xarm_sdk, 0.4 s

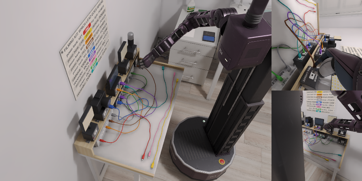R 480 -274 960, 62 -39 -68, 54 84 0, 0, tips 11 32 104, 13 50 105, 5 37 57, -8 34 51, -16 30 48. Base. Camera 717 762 2048, -12 -61 -78, -98 20 0
arm.set_servo_cartesian([480.3, -273.8, 959.5, -179.9, 47.2, 147.7])
arm.set_gripper_position(0)
arm.move_thumb(11.3, 31.7, 104.0)
arm.move_index(13.1, 50.4, 105.3)
arm.move_middle(5.3, 36.6, 57.1)
arm.move_ring(-8.1, 33.5, 51.1)
arm.move_little(-16.1, 30.4, 47.8)
base.move(0.0, 0.0, 0.0)

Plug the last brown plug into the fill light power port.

arm.set_servo_cartesian([506.8, -282.2, 964.0, -179.9, 47.1, 150.6])
arm.set_gripper_position(5)
arm.move_thumb(14.2, 50.5, 96.1)
arm.move_index(16.0, 33.1, 98.3)
arm.move_middle(5.2, 36.6, 57.4)
arm.move_ring(-8.2, 33.7, 50.9)
arm.move_little(-15.5, 31.0, 47.3)
base.move(0.1, -0.1, 0.0)
